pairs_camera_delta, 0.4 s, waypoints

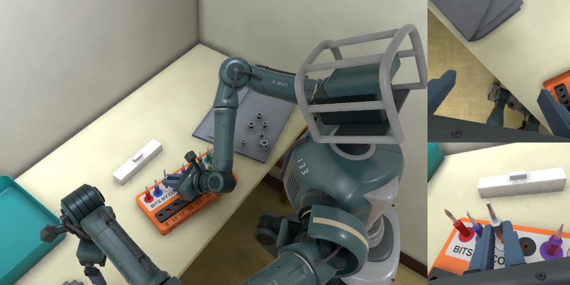R -140 116 1197, -78 3 63, 45 -67 59, 13. L -235 249 853, 0 66 76, 4 -75 66, 110. Base. Camera 1060, 1 -66 -76

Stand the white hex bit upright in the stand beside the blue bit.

R: position x=+0 y=+6 z=+7 grip=-12 | L: position x=+0 y=+0 z=+0 | base forward=+0 left=+0 turn_left=+0.0
